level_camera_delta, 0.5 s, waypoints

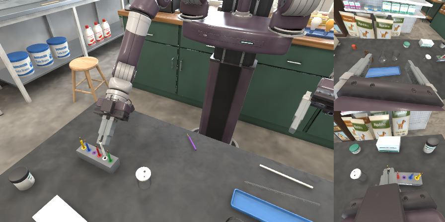R -183 441 382, -22 56 -80, -96 0 26, 5. L 317 293 265, -54 50 -68, -77 4 64, 94. Camera 542, 1 65 76, 100 -1 0

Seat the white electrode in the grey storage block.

R499505500500500500495 L500500500
